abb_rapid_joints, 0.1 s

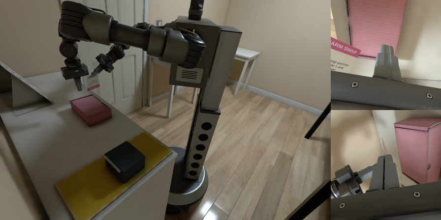R joints 81 33 -100 108 -16 -23 0, 590 -9 997, 49 71 -51, -31 -40 -86, 0. L joints 102 15 -114 79 -69 17 111, 599 149 976, 0 -5 -100, 69 72 -4, 0. Torso joints 767. Base. Camera 113 903 1407, 3 -83 -55, -99 -9 9
T_ROB_R: MoveAbsJ [80.6,32.7,-100.3,108.2,-15.8,-22.7,0.4], vmax, fine, tool0;
T_ROB_R: g_MoveTo 0.2;
T_ROB_L: MoveAbsJ [102.1,15.0,-113.7,78.5,-69.2,16.9,110.5], vmax, fine, tool0;
T_ROB_L: g_MoveTo 0.0;
Set_torso [767.2];
Set_base [0.0,0.0,0.0];

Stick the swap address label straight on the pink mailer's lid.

T_ROB_R: MoveAbsJ [79.5,25.5,-100.0,111.4,-20.1,-47.6,10.7], vmax, fine, tool0;
T_ROB_R: g_MoveTo 0.4;
T_ROB_L: MoveAbsJ [101.6,12.2,-116.0,68.4,-71.1,21.0,107.6], vmax, fine, tool0;
T_ROB_L: g_MoveTo 0.1;
